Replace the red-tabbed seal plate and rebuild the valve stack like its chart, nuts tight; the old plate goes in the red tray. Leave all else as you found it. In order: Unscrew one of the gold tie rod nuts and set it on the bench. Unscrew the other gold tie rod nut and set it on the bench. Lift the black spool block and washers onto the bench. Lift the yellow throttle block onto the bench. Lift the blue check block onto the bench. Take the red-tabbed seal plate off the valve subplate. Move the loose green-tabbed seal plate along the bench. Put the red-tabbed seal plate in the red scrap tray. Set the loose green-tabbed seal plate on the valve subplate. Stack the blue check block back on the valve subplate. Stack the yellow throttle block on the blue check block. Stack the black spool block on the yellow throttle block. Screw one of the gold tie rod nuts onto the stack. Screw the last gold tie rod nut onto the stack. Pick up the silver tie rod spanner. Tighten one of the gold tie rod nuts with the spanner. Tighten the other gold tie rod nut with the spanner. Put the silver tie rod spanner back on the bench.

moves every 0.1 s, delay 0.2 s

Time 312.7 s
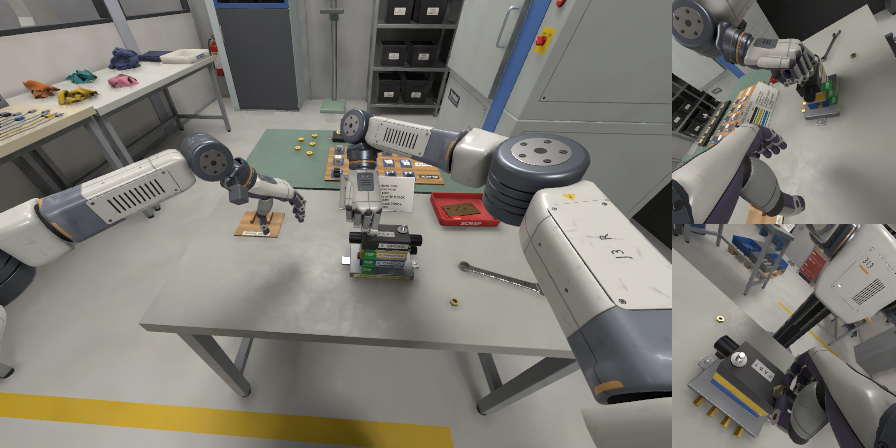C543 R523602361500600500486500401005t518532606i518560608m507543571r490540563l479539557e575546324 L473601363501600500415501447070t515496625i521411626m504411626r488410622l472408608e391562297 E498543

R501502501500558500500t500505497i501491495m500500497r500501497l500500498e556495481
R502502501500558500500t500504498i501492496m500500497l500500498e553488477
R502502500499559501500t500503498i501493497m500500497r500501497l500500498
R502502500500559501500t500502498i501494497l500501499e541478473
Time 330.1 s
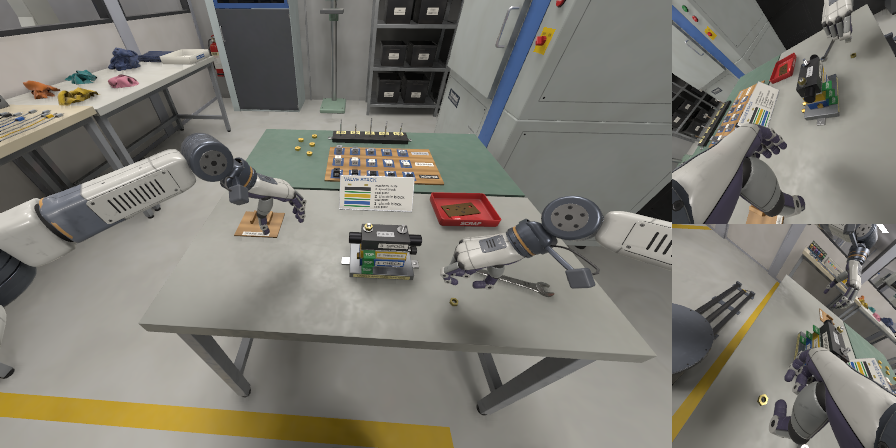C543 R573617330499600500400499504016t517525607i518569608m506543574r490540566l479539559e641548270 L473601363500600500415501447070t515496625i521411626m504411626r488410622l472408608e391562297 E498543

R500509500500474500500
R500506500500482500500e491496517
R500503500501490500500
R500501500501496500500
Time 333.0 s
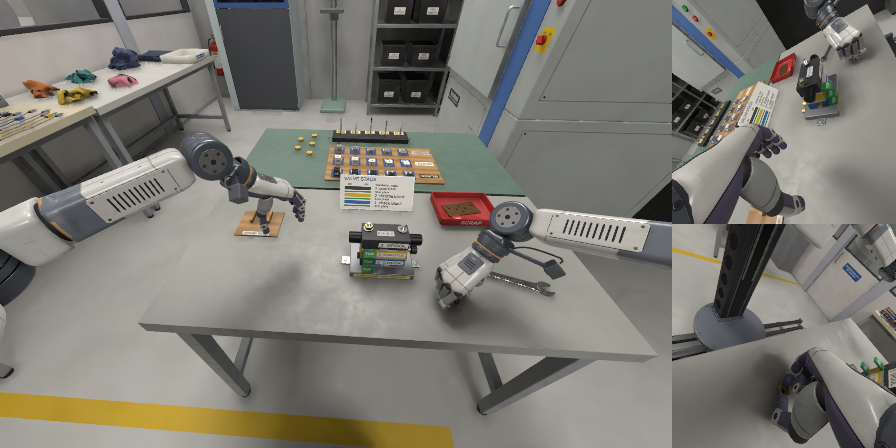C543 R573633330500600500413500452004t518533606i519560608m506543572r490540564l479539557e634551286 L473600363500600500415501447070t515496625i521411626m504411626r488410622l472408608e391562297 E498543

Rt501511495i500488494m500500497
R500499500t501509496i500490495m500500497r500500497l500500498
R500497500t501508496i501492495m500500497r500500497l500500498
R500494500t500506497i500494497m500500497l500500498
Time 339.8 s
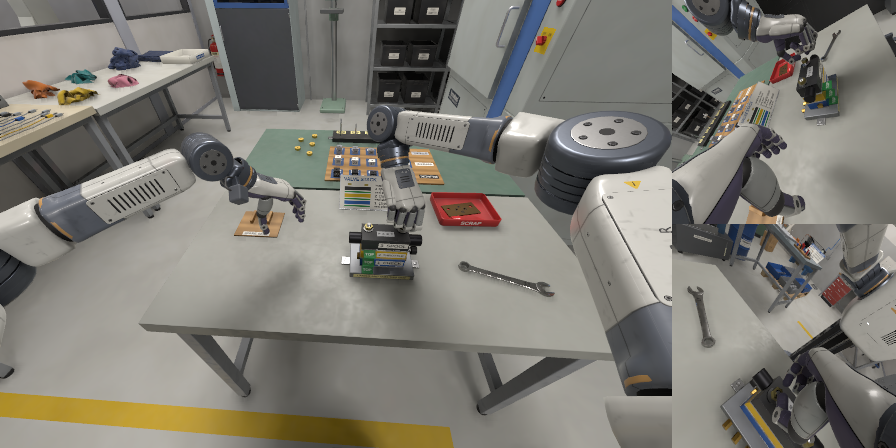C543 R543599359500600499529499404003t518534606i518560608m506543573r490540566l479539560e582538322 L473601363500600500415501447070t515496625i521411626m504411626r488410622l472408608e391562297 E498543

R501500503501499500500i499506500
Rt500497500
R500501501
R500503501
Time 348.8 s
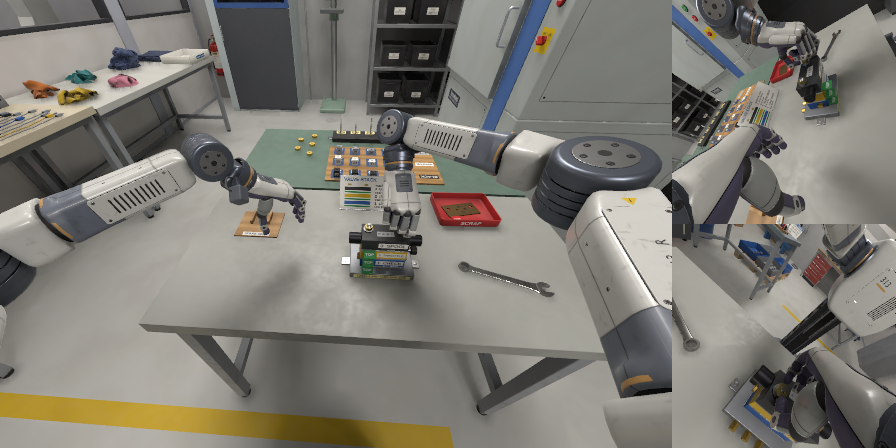C543 R543602360499600500515500401008t517530606i518564608m506544574r490541566l479539560e586545322 L473601363500600500415500447070t515496625i521411626m504411626r488410622l472408608e392562297 E498543

Rt500501500i500500499
Rt500501500i500499499
R500500500500502500500t500502498i501495497m500500499l500500499
R500500500500515500500t501507496i502489495m500500497r500500497l500500498
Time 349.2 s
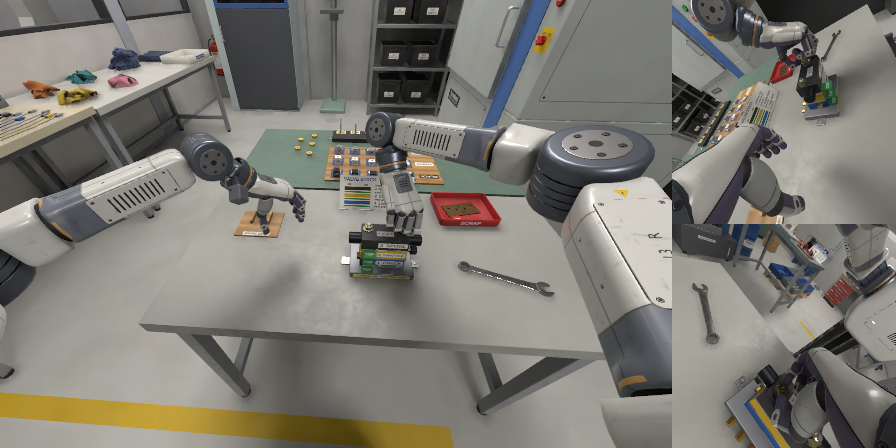C543 R543602360500600500531500405005t517533606i518562608m506544574r490541566l479539560e582543323 L473601363500600500415501447070t515496625i521411626m504411626r488410622l472408608e391562297 E498543

R500500501500531500500t502511494i503485493l501500497e511501497
R501500502501545500500i503486492m500500497r500500497
R501500502501554500500t501512494i503485492m500500497r500500497l501501497
R502501502500558500500t500511495i501487493m500500497e540501485
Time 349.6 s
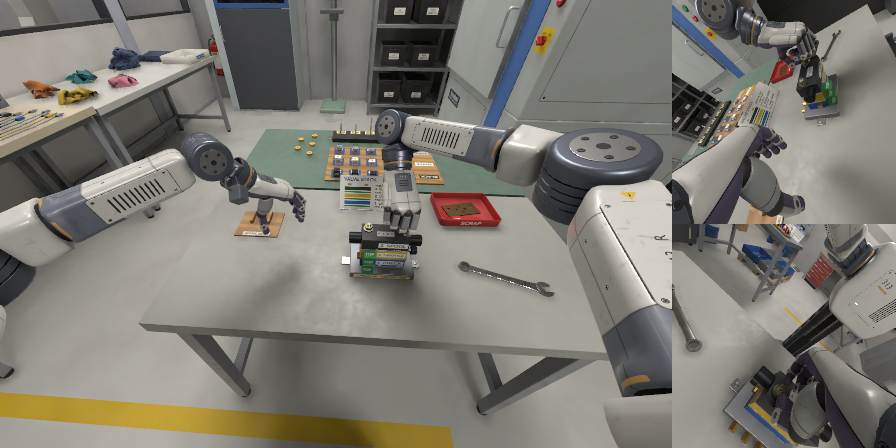C543 R543602360500600500501500400004t518533605i519561608m506544572r490540563l479539557e584543322 L473601363501600500415501447070t515496625i521411626m504411626r488410622l472408608e391562297 E498543

R502501502500558501500t500509496i500488494m500500497r500500497l500500498
R502501501500558501500t500508496i499490495m500500497r500500497l500500498e548495473
R501501502500559501500t500507497i501491496m500500497l500500498
R502501501500559500500t500506497i500492496m500500497r500501497l500501498e544490466
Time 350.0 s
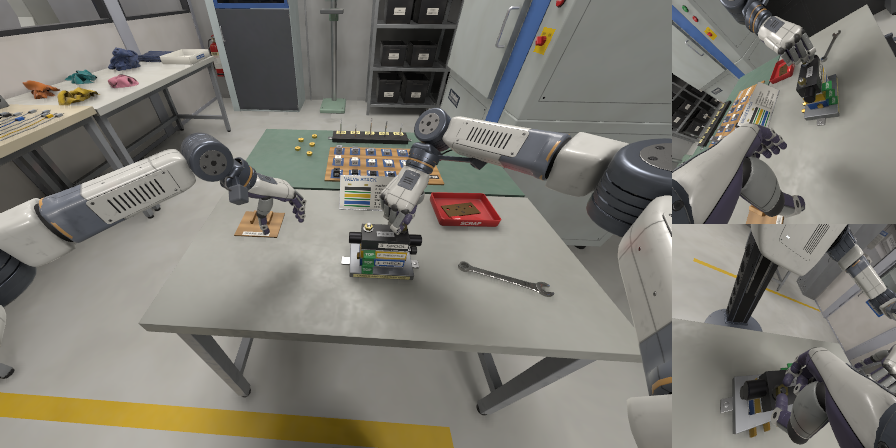C543 R543602361501600500427501431004t518533606i519560608m506544568r490540560l479539555e600544316 L473601363501600500415501447070t515496625i521411626m504411626r488410622l472408608e391562297 E498543

R502501501501557500500t500504498i500493497m500500497l500501498
R501501501501552501500i501494497m500501498e527482471
R501501500501546501500t500503498i501495497m500501498r499501499l500501499
R501501500500541501500e506471483
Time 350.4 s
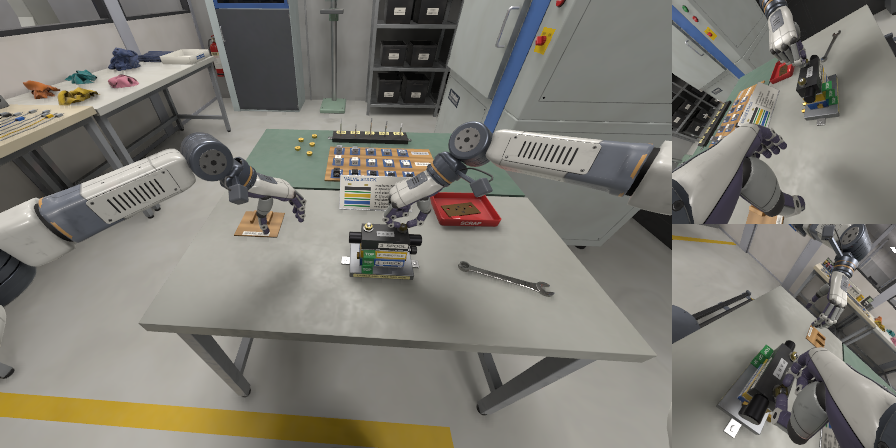C543 R544602361501600500401501517005t518533606i518560608m506544564r491541557l479541552e620537300 L473601363501600500415501447070t515496625i521411626m504411626r488410622l472408608e391562297 E498543

R500501500500535501500i501495498r499502499
R500501500500530500500i501495498
R500501500500527500500t500504498i501494497
R500501500500527500500e487474499
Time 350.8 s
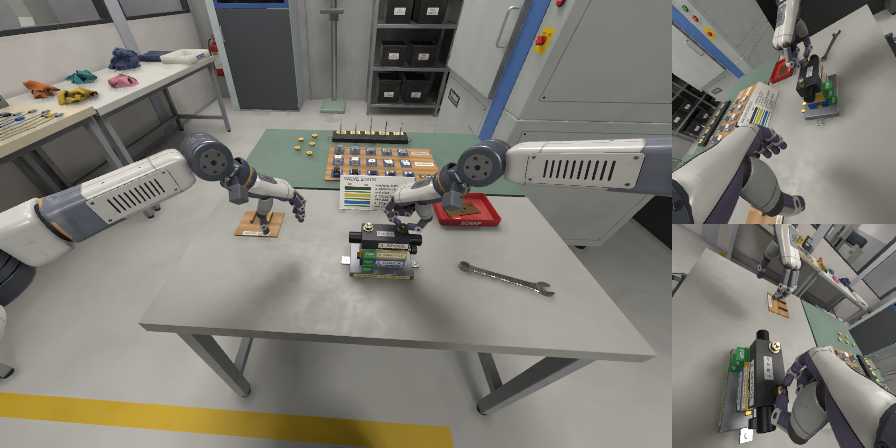C543 R544602361500600500423500564005t518533606i518560608m506545563r490543556l478541551e620525295 L473601363500600500415501447070t515496625i521411626m504411626r488410622l472408608e391562297 E498543

R500502499499529500500e494492502
R500502499499531500500e501509505
R500501500500532500500e503520508
R500501500500536499500e500524513
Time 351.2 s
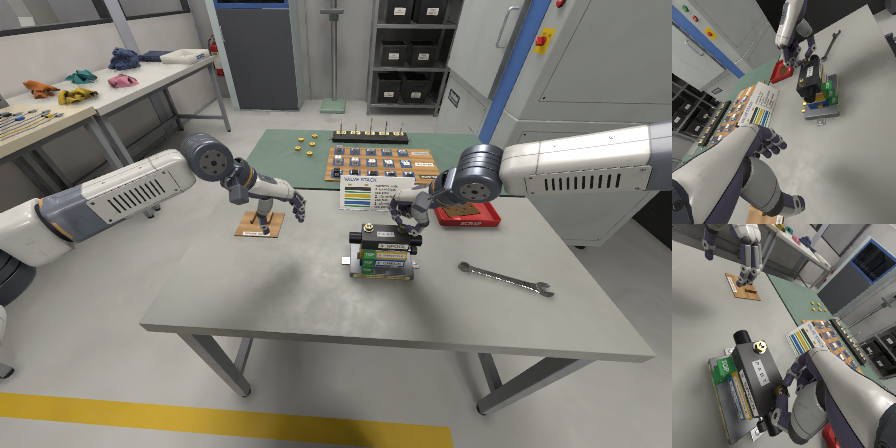C543 R544602361500600500450500586005t517533606i518560608m506545563r490543556l478541551e617519295 L473601363500600500415501447070t515496625i521411626m504411626r488410622l472408608e391562297 E498543

R500501500500546499500
R500501500500554500500
R499501500500558500500
R499501500500559499500e452495531
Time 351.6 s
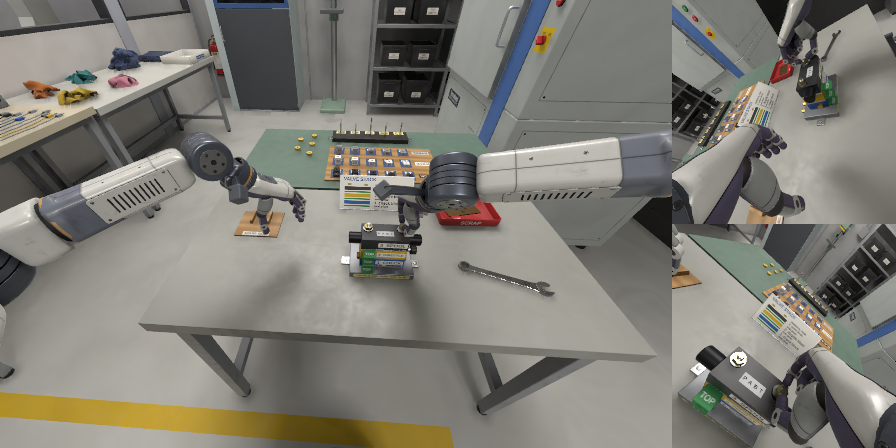C543 R544602360500600500516500599005t518532606i518560608m506545563r490543556l478541551e612525303 L473600363500600500415501447070t515496625i521411626m504411626r488410622l472408608e391562297 E498543

R499501500500559499500
R499501500500559499500e453502525
R499502501499558500500e455501520
R499501501499557500500
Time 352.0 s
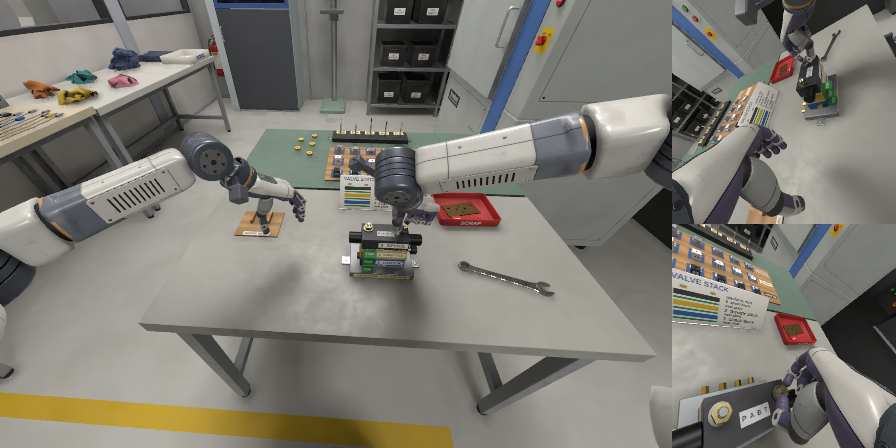C543 R544602360500600501584500554005t517532606i518560608m506545563r490543556l478541551e593524314 L473601363500600500415501447070t515496625i521411626m504411626r488410622l472408608e391562297 E498543

R499501501499551500500
R499502500498539500500t501503499i501496498
R499501500498521500500t500501500i500499500
Rt500498500i500502500
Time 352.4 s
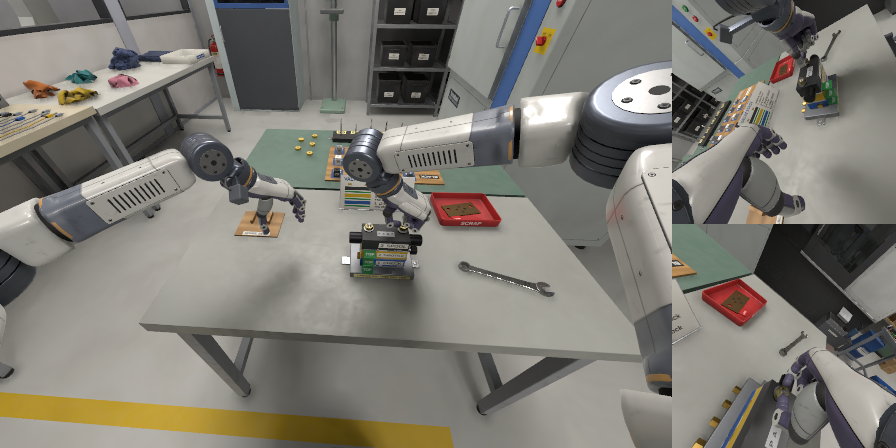C543 R544602360500600501599500486005t517533606i518560608m506545563r490543556l478541551e582527319 L473601363500600500415501447070t515496625i521411626m504411626r488410622l472408608e391562297 E498543

R499501500499500500500t500496501i499504500
R499501499499494500500t500493501i499507500m500500501r500499501l500500501
R500501499499481500500t500495500i499506500m500499505r500497503l500500503e506492496
R501500500499467500500m500498507r500498506l500499503
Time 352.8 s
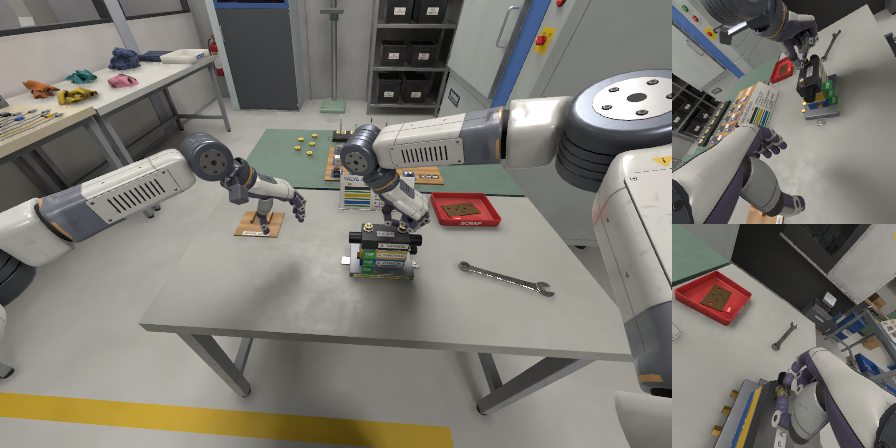C543 R544602360501600501599500483011t516529607i518564608m506545563r490543556l478541551e581528319 L473601363500600500415501447070t515496625i521411626m504411626r488410622l472408608e391562297 E498543

R501499500499454500500m500498508r500500505l501498505
R502500500500446500500t501500500m500500506r500500503l500499503e532489484
R502500500500443501500m500501504r500500502l500500503
R501500500500443500500r500500502l500500502e543495477
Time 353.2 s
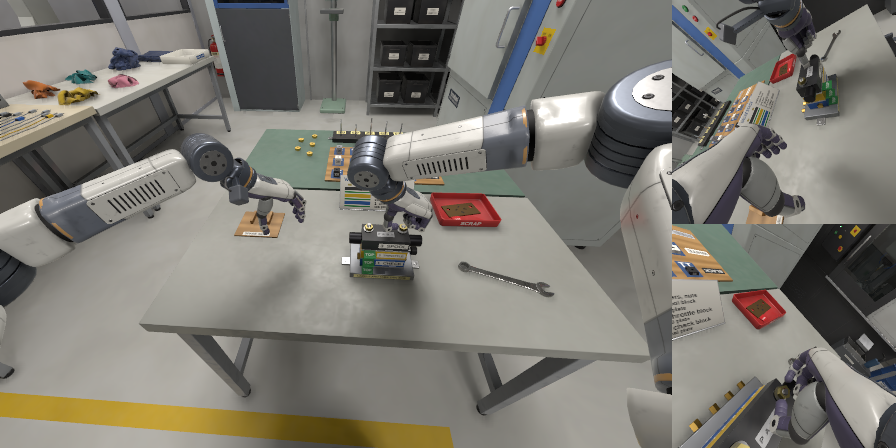C543 R544602360500600500590499544014t517526606i517568608m506543572r490541562l478540556e590524315 L473601363501600500415501447070t515496625i521411626m504411626r488410622l472408608e391562297 E498543

R500500501500443500500r500500502
R500500501500443500500m500500501r500500502l501500501e546506472
R500500501499444500500r500500502l501500501
R500500501499446501500e538510472
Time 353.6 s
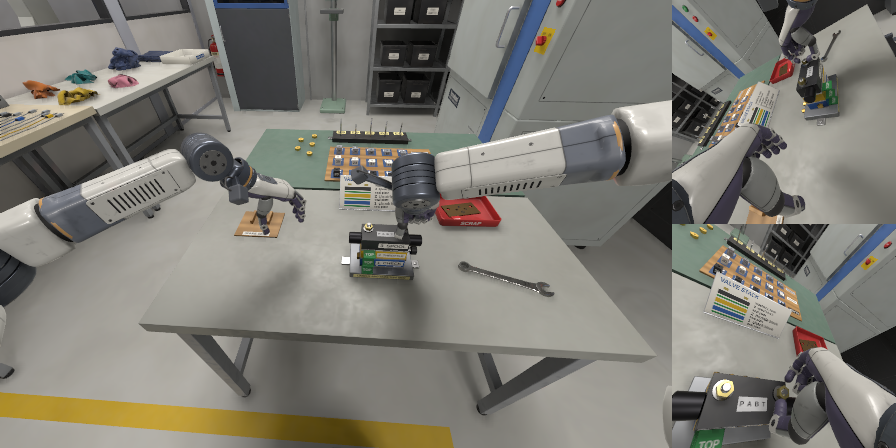C543 R544602360501600500528500596015t517526606i517568608m506544574r490541564l478540558e608524305 L473601363501600500415501447070t515496625i521411626m504411626r488410622l472408608e391562297 E498543

R500500501500453501500r500499501
R501500502500459501500l500499501
R500500502500463501500
R500500502500465501500
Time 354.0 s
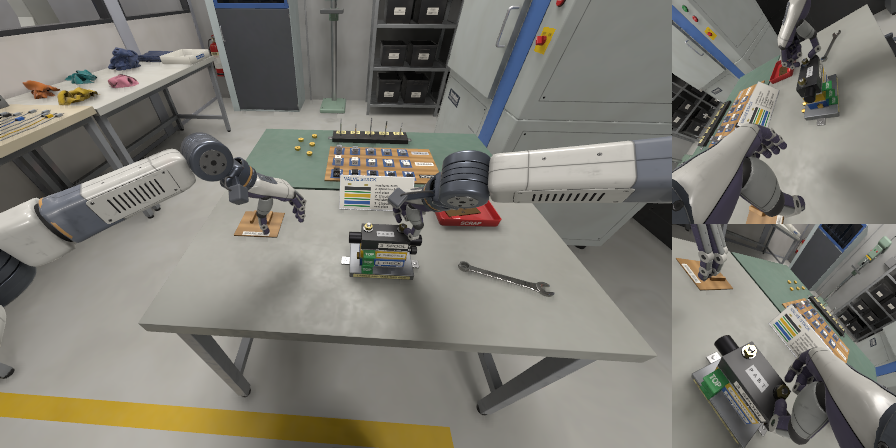C543 R544602360501600500459501591015t517526606i517568608m506543574r490540566l479539559e620527296 L473601363501600500415501447070t515496625i521411626m504411626r488410622l472408608e391562297 E498543

R500500501500466501500e510526499
R500500501500467500500e510540503
R500501501500464500500e505543507
R500501501500460500500
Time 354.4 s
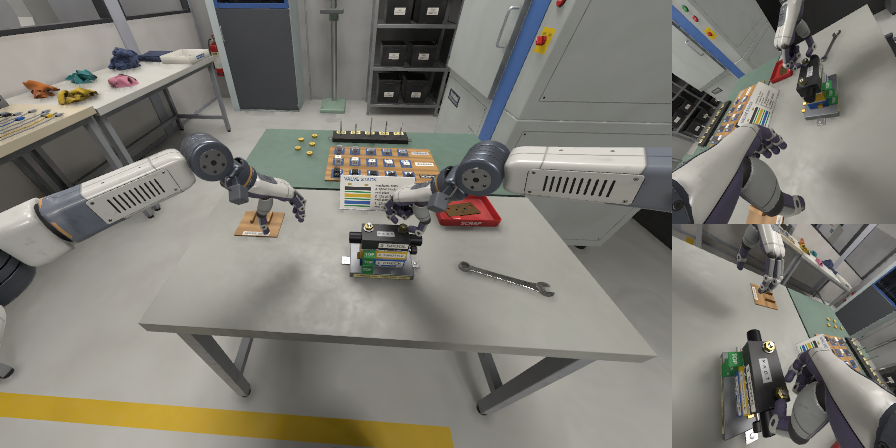C543 R544602361500600500420500560015t517526606i517568608m506543574r490540566l478539560e625538295 L473601363500600500415501447070t515496625i521411626m504411626r488410622l472408608e391562297 E498543

R499500500500455500500
R498499500500450500500
R498500500500445500500e469511529
R498501500500442500500
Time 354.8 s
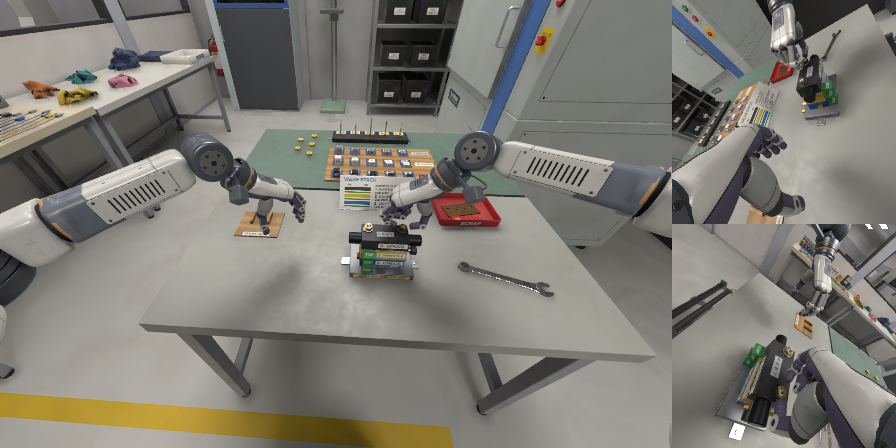C543 R544602361501600500400501501015t517526606i517568608m506543574r490540566l478539560e620549302 L473601363500600500415501447070t515496625i521411626m504411626r488410622l472408608e391562297 E498543

R498500500500441500500e455502532
R499500499500442500500
R500500499500442499500
R500501499500442498500e454495520
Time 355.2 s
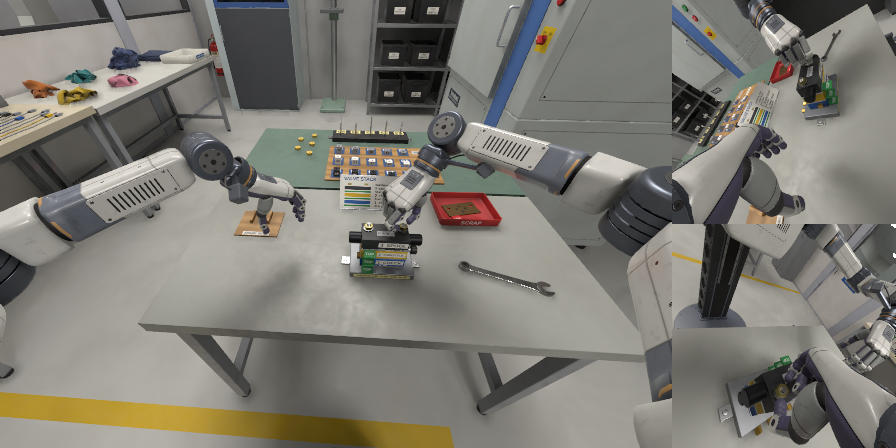C543 R543602361499600500425500434015t517526606i517568608m506543574r490540566l478539560e607550312 L473600363500600500415500447070t515496625i521411626m504411626r488410622l472408608e391562297 E498543

R500500499500442498500t500505500i501495500e457482516
R500499500501448498500e465474510
R501499500501457499500i501495500e475475505
R502500499500473499500i500495500
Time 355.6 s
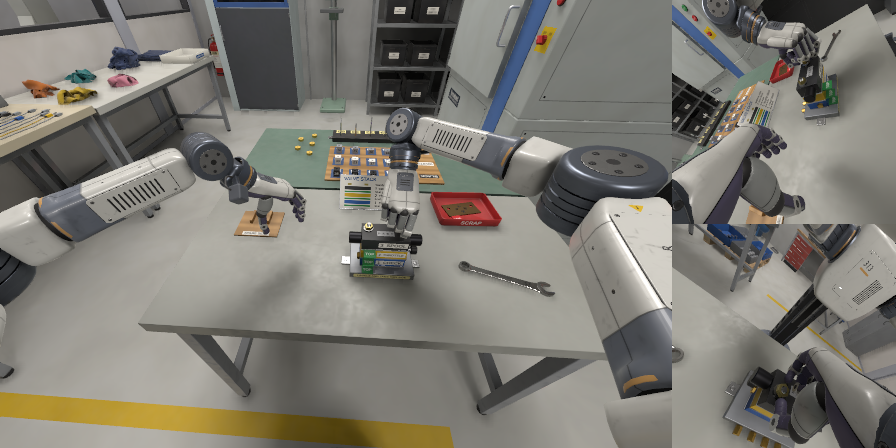C543 R543603360499600499498499400012t517528607i517566608m506543574r490540566l478539560e589549321 L473601363500600500415500447070t515496625i521411626m504411626r488410622l472408608e391562297 E498543

Rt500501500
R501500501t500502500
Rt500503500i500500499
R500500501501502499500t501501499i501496498l501500499
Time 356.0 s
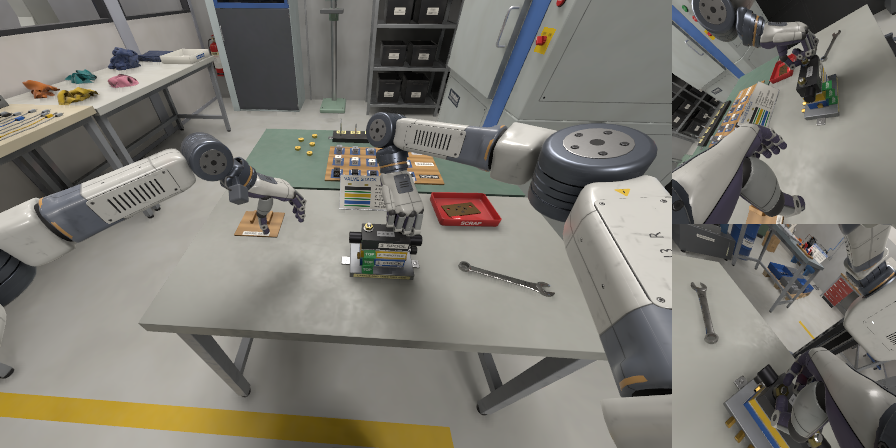C543 R543602360500600500530500405006t517532607i518561609m506543574r490540566l478539560e582542322 L473601363500600500415501447070t515496625i521411626m504411626r488410622l472408608e391562297 E498543

R500501501501515500500t501505497i502491496m500500497r500500498l501501498
R500501501500531500500t501508495i502487494r500500497l501500497
R500501502500545500500i502488494m500500497r500500497l501500497e521504494
R501501502500553500500m500500497r500500497l501500497
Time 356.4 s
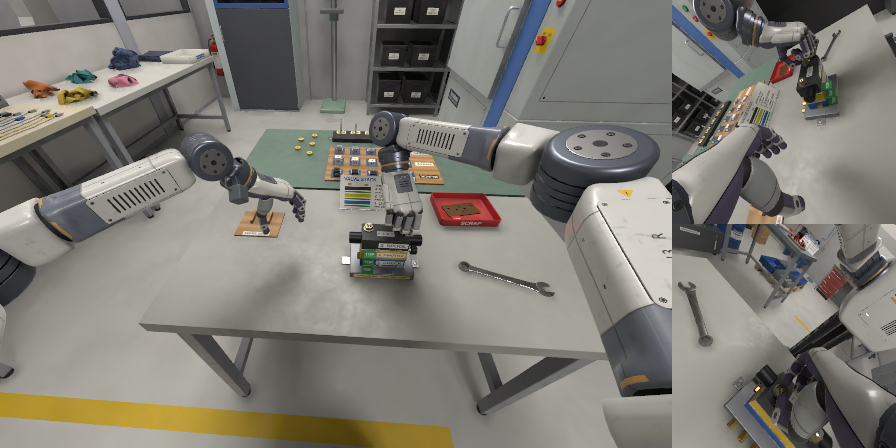C543 R543602360500600501516501401004t518533606i518561608m506544573r490540565l479539558e583542322 L473601363501600500415501447070t515496625i521411626m504411626r488410622l472408608e392562297 E498543

R501501502500558500500t500507497i502489495m500500497r500500497e541499483
R501501502500559501500t500506497i502490495m500500497r500500497l500500498
R501501502501559501500t500505498i502491496m500500497r500500497l500500498e549496473
R502501502500559500500i501492496m500500497l500500498
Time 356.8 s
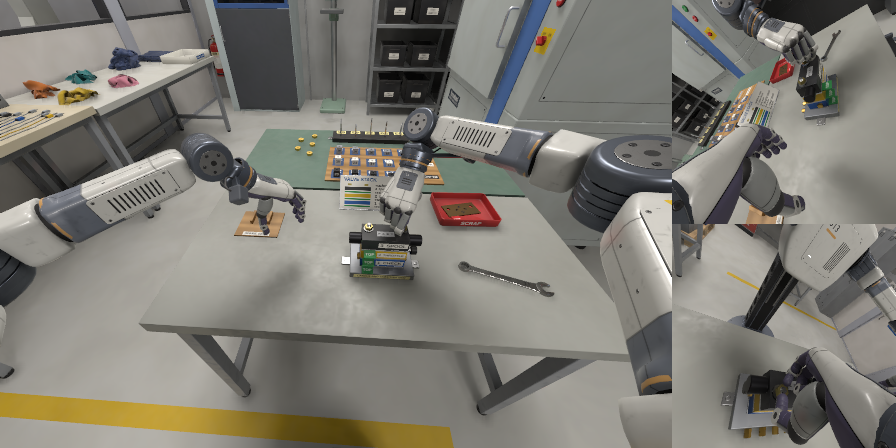C543 R543602361501600500435501424004t518533606i518561608m506544568r490540561l479539555e600543316 L473601363501600500415501447070t515496625i521411626m504411626r488410622l472408608e391562297 E498543

R502501501500560500500t499504498m500500497r500501497l500501498e544490466
R502501501500558501500t499503499i501493497m500500497
R501501500501553501500i501494497m500501498l500501499e527482471
R501501500501547501500m500501498r500501499l500501499
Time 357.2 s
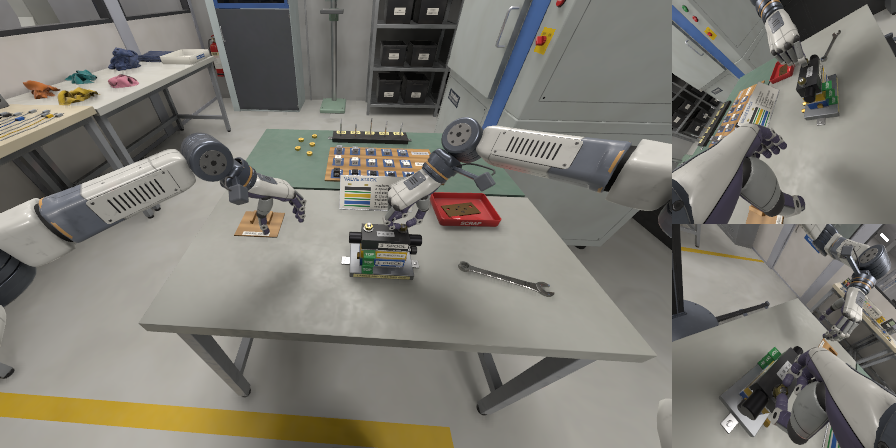C543 R544602361501600500400501498004t518533606i518560609m506544565r490540558l479540552e617539303 L473601363501600500415501447070t515496625i521411626m504411626r488410622l472408608e391562297 E498543

R501501500501541501500t499502499m500501499r500502499l500501499e506470483
R501501500500535501500
R500501500500530501500m500500501
R500501500500528500500r499501501l500500501
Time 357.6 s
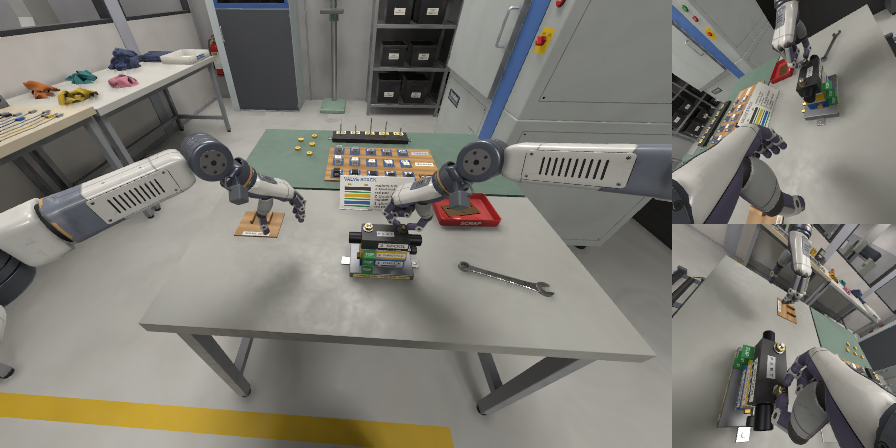C543 R544602361500600500417500555005t518533606i518560609m506545563r490542556l478541551e621528296 L473601363501600500415501447070t515496625i521411626m504411626r488410622l472408608e391562297 E498543

R500501500500527500500e484471499
R500502499499528500500e491489502
R500502499499530500500e501509505
R500502500500532500500e505520508
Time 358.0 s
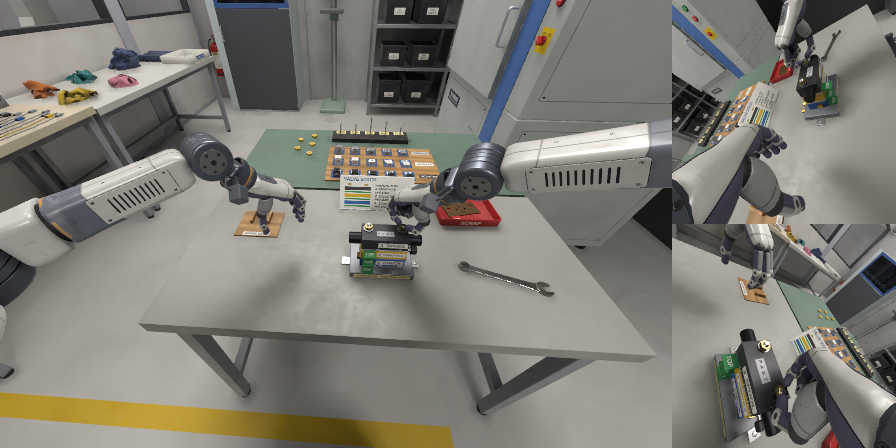C543 R544602361500600500445500583005t517533606i518561609m506545564r490543557l478541552e617518295 L473601363501600500415501447070t515496625i521411626m504411626r488410622l472408608e392562297 E498543

R500502500501535500500e502525512
R500501500500544500500
R500501500499553500500
R500501500500558499500
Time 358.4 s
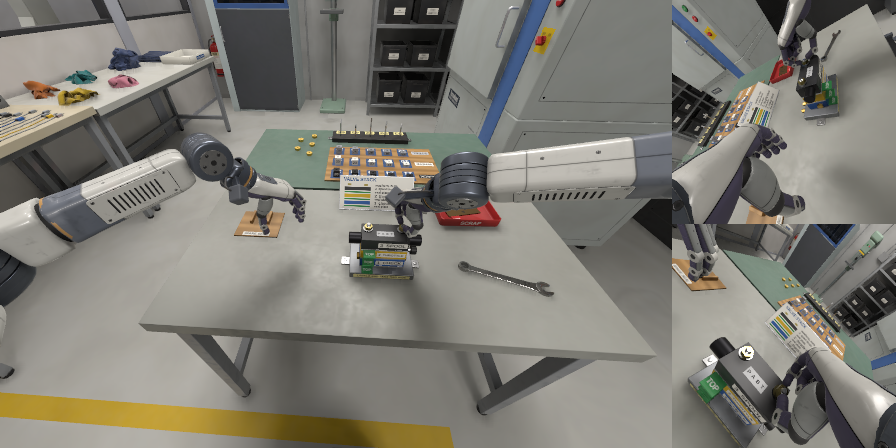C543 R544602360500600500494500600005t517533606i518560609m506545564r490543558l478541552e615525299 L473601363500600500415500447070t515496625i521411626m504411626r488410622l472408608e391562297 E498543

R499501500500559499500e453496531
R499502500500559499500
R499502500500559500500e454503525
R499502500499559500500e456503521
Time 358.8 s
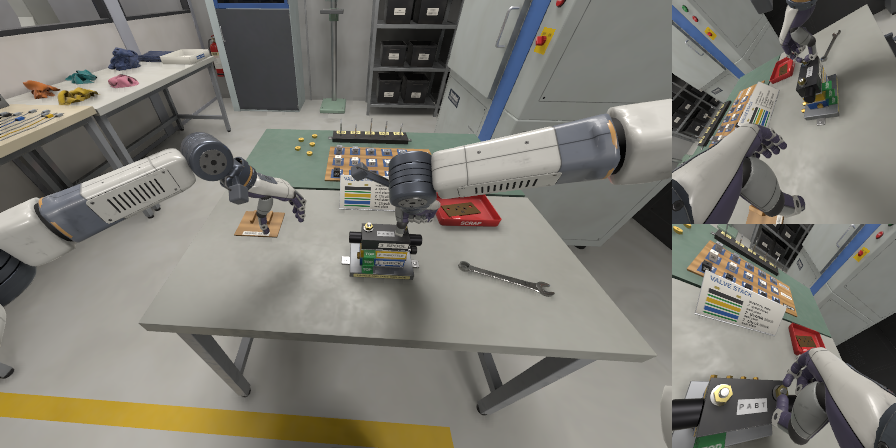C543 R544602360500600501570500572005t517532606i518560608m506545564r490543558l478541552e598523311 L473600363500600500415501447070t515496625i521411626m504411626r488410622l472408608e391562297 E498543

R499502500499557500500t501502499m500500501l501500500
R499502500499551500500e470511514
R499502500498542500500i501497498
R499501500498523500500t500501500i500499500m500500499l499500500
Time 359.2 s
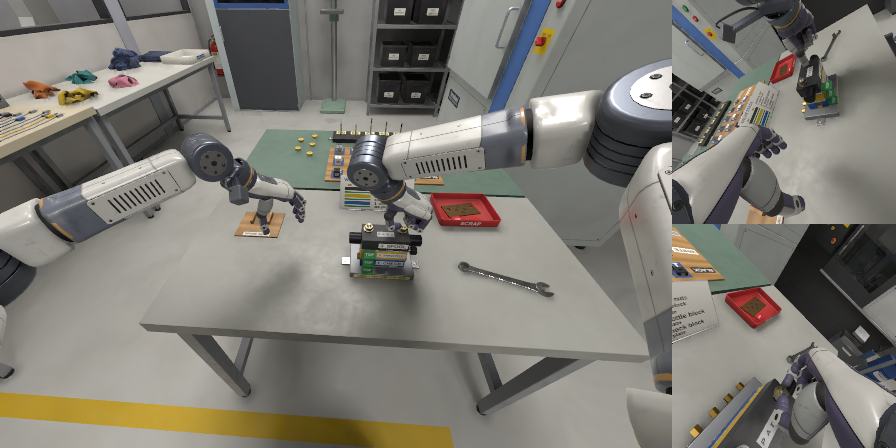C543 R544602360500600502600500499005t516532606i518560608m506545565r490543558l478541552e583526318 L473601363500600500415501447070t515496625i521411626m504411626r488410622l472408608e391562297 E498543

Rt500499500i500501500m500500499
R499501500499500500500t500496502i499503500
R499501500499495500500t500493502i499507500l501500500
R500501500499482500500t500494501i499507500m500499505r500498503l501500501
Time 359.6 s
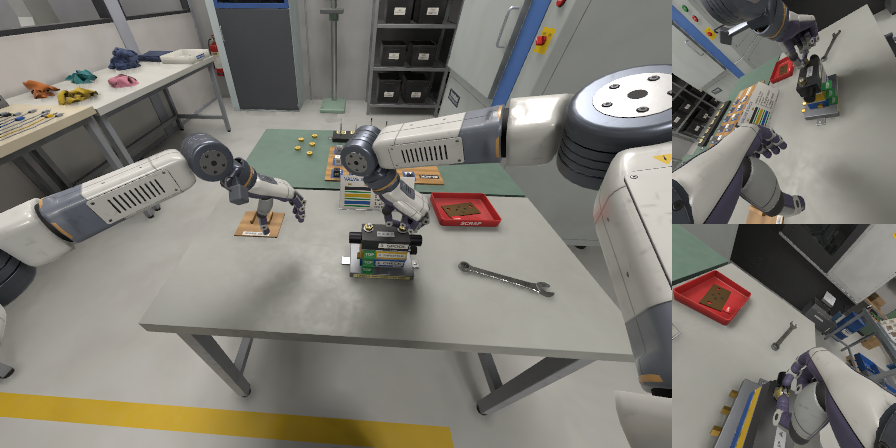C543 R544602360501600501598500480007t516531607i518561608m506545564r490543558l477541552e580527319 L473601363500600500415501447070t515496625i521411626m504411626r488410622l472408608e391562297 E498543

R501500500500468501500t501497499m500500506r500499503l502498503
R502500499500455501500i500501499m500500506l501499503e522487488
R501500499500447500500m500500506r501498504
R501499500500443500500l500500502e536490481
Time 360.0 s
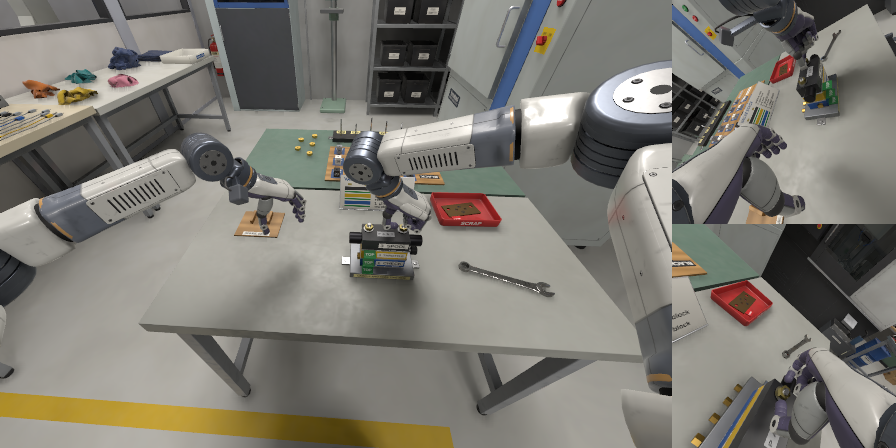C543 R544603360500600500599500513015t516526607i517568608m506544569r490541560l478540554e583526318 L473601363501600500415501447070t515496625i521411626m504411626r488410622l472408608e391562297 E498543

R501500501499443500500r500498503
R501500501499442500500r500500502l500500502e546500475
R500500501500443500500m500500501
R500500501500444501500r500501501l500500502e550522472
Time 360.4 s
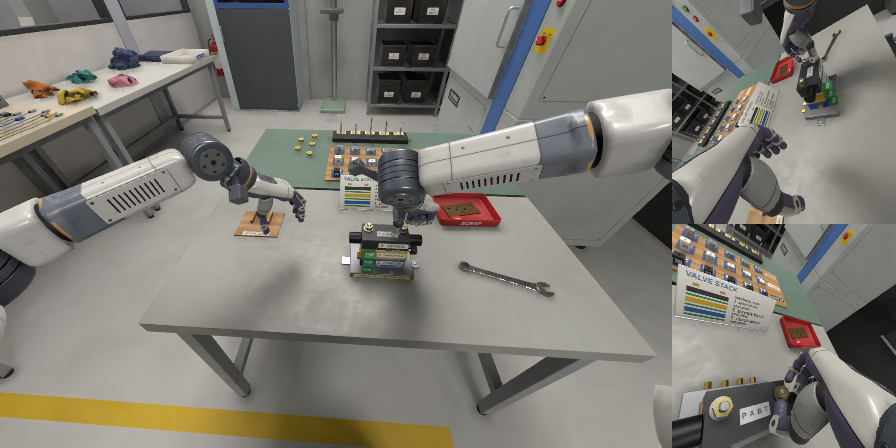C543 R544603360500600499549500587015t517526607i517567608m506544574r490539564l478540557e603522308 L473601363501600500415501447070t515496625i521411626m504411626r488410622l472408608e391562297 E498543

R500501501500446501500r500501501
R501500502500452501500
R501499502500459501500r500500501e519507483
R500500501500463501500l501499501
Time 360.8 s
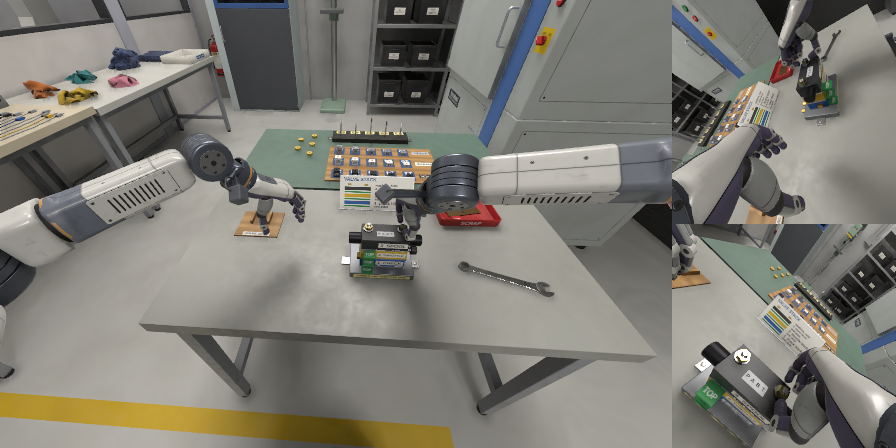C543 R544603360501600500473501596015t517526607i517567608m506544574r490540565l478540559e620529297 L473601363500600500415501447070t515496625i521411626m504411626r488410622l472408608e391562297 E498543

R500500501500465501500
R500500502500465501500e508521499
R500501502500466500500e508535503
R500501501500464500500e504542507
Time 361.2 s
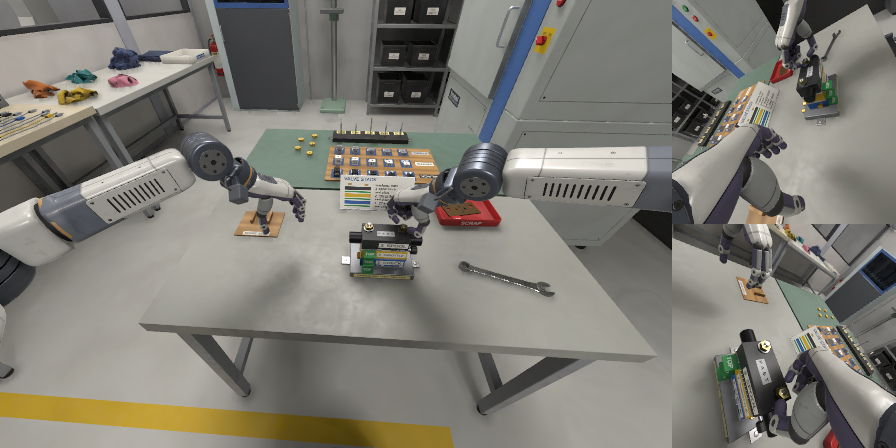C543 R544602361500600500428500570015t517526607i517567608m506544574r490540566l479539560e624534295 L473601363501600500415501447070t515496625i521411626m504411626r488410622l472408608e391562297 E498543

R500501500500459500500
R499500500500455500500
R498500500500450500500
R498500500500445500500
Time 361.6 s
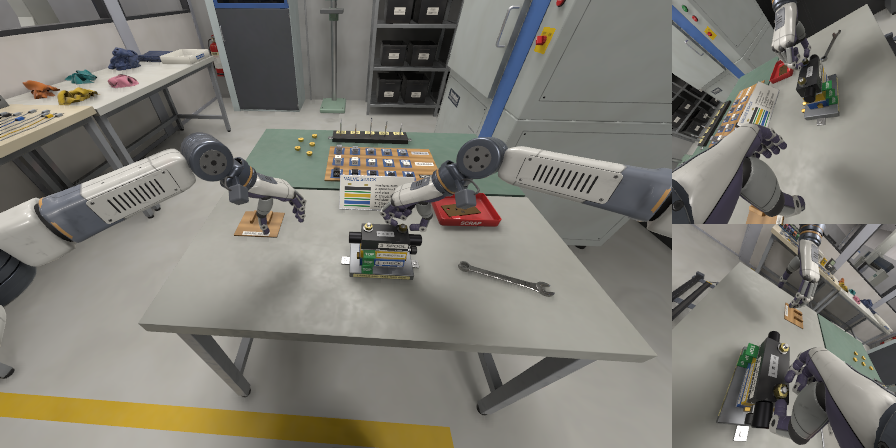C543 R544603361501600500402501520015t517526607i517567608m506544574r490540566l479539560e622548300 L473601363500600500415500447070t515496625i521411626m504411626r488410622l472408608e391562297 E498543

R498500500500443500500
R499500499500442500500e456503532
R499500499500442500500
R499500499500441499500e451496526
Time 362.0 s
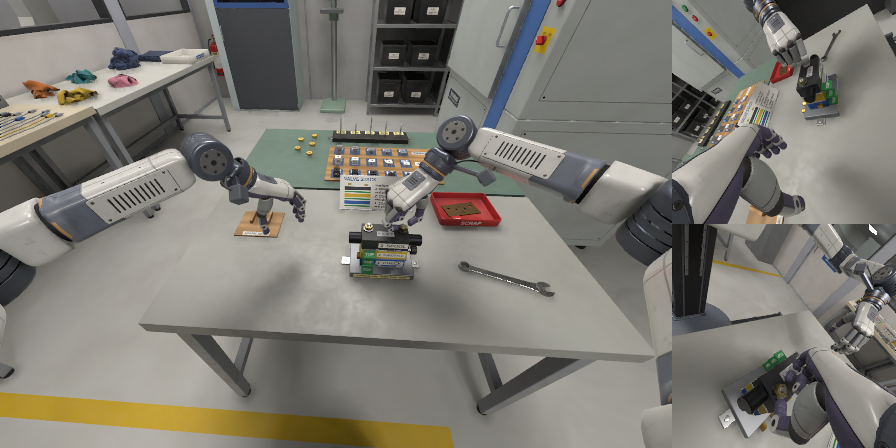C543 R543603361500600500413500451015t517526607i517567608m506544574r490540566l479539560e612552309 L473601363500600500415500447070t515496625i521411626m504411626r488410622l472408608e391562297 E498543

R499501499500442498500e453490521
R500500500501442498500t501505500i501495500e457479516
R501499500501448499500e466474510
R501499500500457499500e474475505
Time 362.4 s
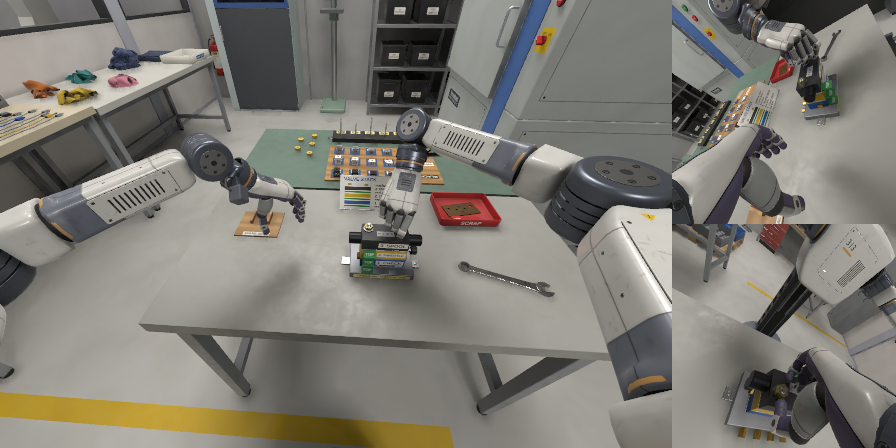C543 R543603360499600500489500401013t517527607i517567608m506544574r490540566l479539560e589549321 L473601363500600500415500447070t515496625i521411626m504411626r488410622l472408608e391562297 E498543

R501499499500474498500i500496500
R501500500t500502500
R501501501500498500500
Rt500502500i500499500
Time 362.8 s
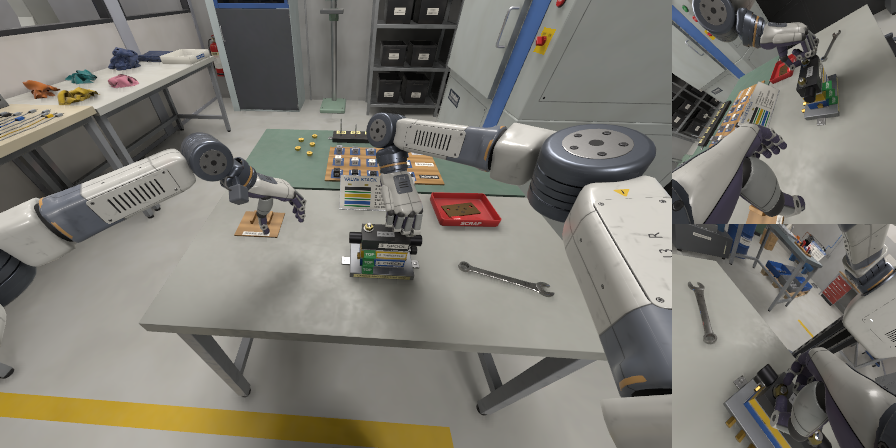C543 R543602360500600500530500405007t518531607i518562608m506544574r490540566l479539560e582542322 L473601363500600500415501447070t515496625i521411626m504411626r488410622l472408608e392562297 E498543

Rt500502498i501496498m500500499r500500499l500500499
R500500501500502499500t501507496i502491495m500500497r500500497l500500498
R500501501500515499500t501511493i503486492l500500497
R500501501501531500500t501510495m500500497r500500497
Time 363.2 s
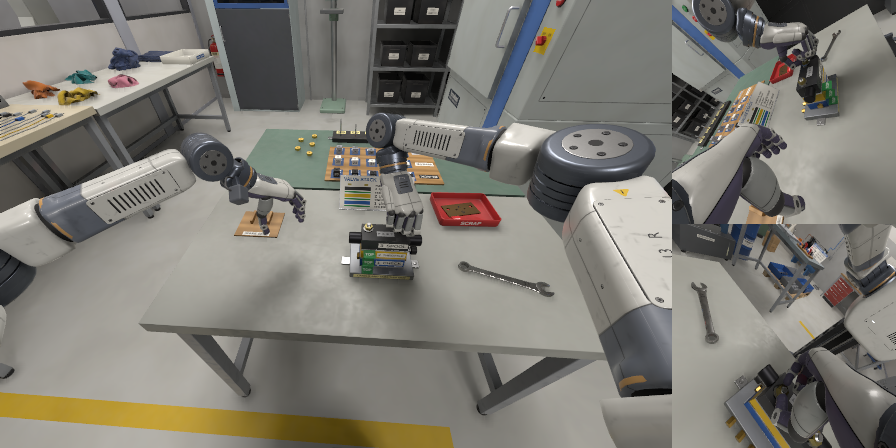C543 R543602360500600500529500404004t518533606i518562608m507544573r490540565l479539559e582542323 L473601363500600500415501447070t515496625i521411626m504411626r488410622l472408608e391562297 E498543

R501501502501545500500i502486493m500500497r500500497l501501497e524503492
R501501502500554500500t500509496i501487494m500500497r500500497
R501501502500558500500m500500497r500500497l501501498e540499484
R501501502500559501500t500508496i502489494m500500497r500500497l500500498
